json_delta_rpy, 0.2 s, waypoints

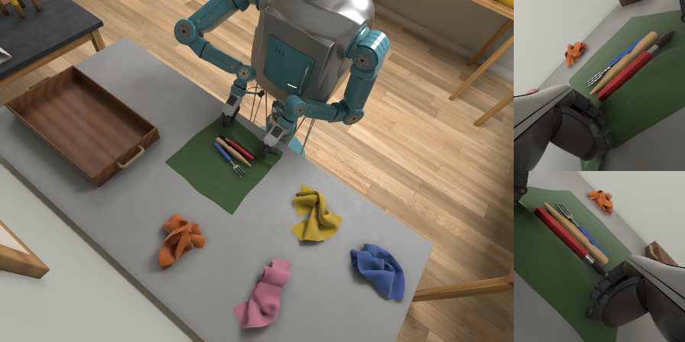R 340 -103 815, 4 0 -100, 100 0 4, 12, tips 15 34 124, 21 61 125, 4 63 125. L 345 105 815, 4 0 -100, -100 0 -4, 16, tips 15 -33 124, 21 -66 126, 4 -63 125. Base. Camera 949 357 1792, -44 -20 -87, -60 79 12

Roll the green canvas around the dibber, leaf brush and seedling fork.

{"right": {"position": {"x": 3.2, "y": -0.1, "z": -2.0}, "rotation": {"roll": -0.1, "pitch": 0.0, "yaw": 0.0}, "grip": 0.04, "thumb": {"thumb_x": 0.0, "thumb_y": 4.5, "thumb_z": 0.0}, "index": {"index_x": 0.0, "index_y": -5.1, "index_z": -0.1}, "middle": {"middle_x": -0.1, "middle_y": -5.6, "middle_z": -0.1}}, "left": {"position": {"x": 1.3, "y": 0.1, "z": -3.1}, "rotation": {"roll": 0.1, "pitch": 0.2, "yaw": 0.0}, "grip": 0.21, "thumb": {"thumb_x": -0.2, "thumb_y": 5.5, "thumb_z": 1.3}, "index": {"index_x": 0.2, "index_y": -0.6, "index_z": 0.0}, "middle": {"middle_x": 0.0, "middle_y": 4.8, "middle_z": 0.5}}, "base": {"forward": 0.0, "left": -0.1, "turn_left": 0.0}}
